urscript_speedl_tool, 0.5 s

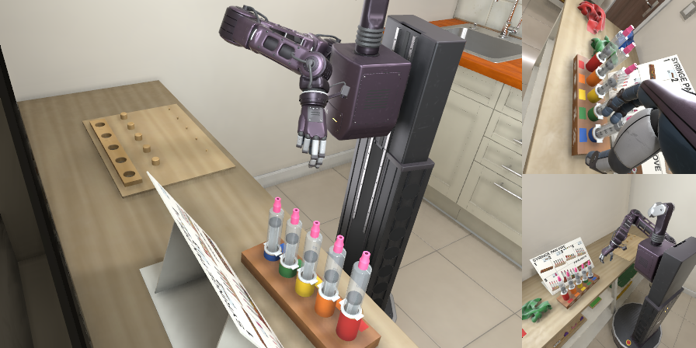R 153 524 851, -4 100 -1, 2 -1 -100, 43, tips 13 12 104, 20 67 105, 5 67 105, -9 34 55, -18 33 50. Base. Camera 765, 3 56 83, 100 -6 0

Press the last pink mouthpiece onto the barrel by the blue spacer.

halt
